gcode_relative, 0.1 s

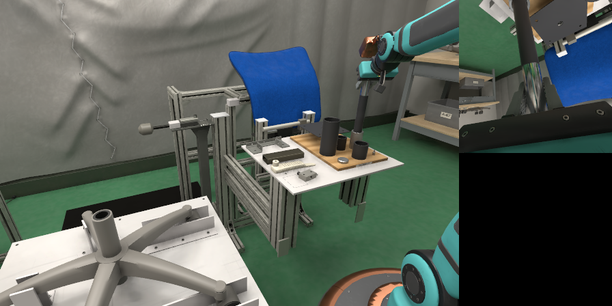R 595 -220 254, 71 -29 -64, 38 93 0, 28. Base. Camera -173 577 471, 85 -30 -43, -35 -94 -3

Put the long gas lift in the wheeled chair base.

G91 G1 X-0.2 Y0.3 Z0.5 A-0.1 B-0.2 C0.0 S0.0
